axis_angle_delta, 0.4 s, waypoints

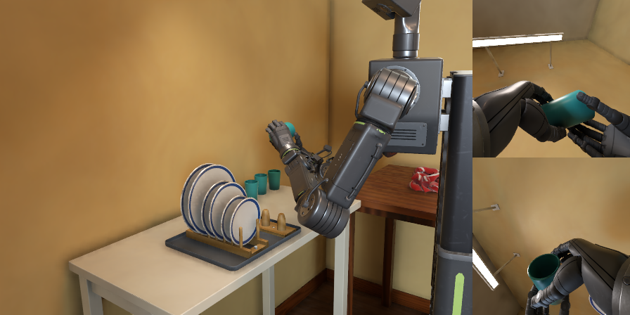R 423 -154 1125, 18 60 78, 94 -34 5, 76, tips 12 -5 104, 17 84 105, 3 83 105, -11 84 102, -23 83 88. L 435 -110 1128, 57 -81 -13, -22 0 -97, 43, tips 13 -10 104, 18 -67 105, 3 -66 105, -10 -62 102, -23 -62 92. Base. Camera 12 1254 1386, 38 -90 -23, -92 -38 -3

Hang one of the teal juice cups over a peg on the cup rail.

right position: -0.3 -2.5 -3.2; gripper: 7.6; thumb: 0.0 0.0 0.0; index: 0.0 0.0 0.0; middle: 0.0 0.0 0.0; ring: 0.0 -0.1 0.0; little: 0.0 0.1 0.0
left position: -0.6 1.6 -0.1; rotation: 0.76 -0.09 0.64 2.4; gripper: 2.9; thumb: 0.0 -1.5 -0.2; index: -0.1 0.8 -0.1; middle: 0.0 0.5 -0.1; ring: 0.0 0.2 0.0; little: 0.0 0.0 0.0
base: -0.1 -0.1 0.1
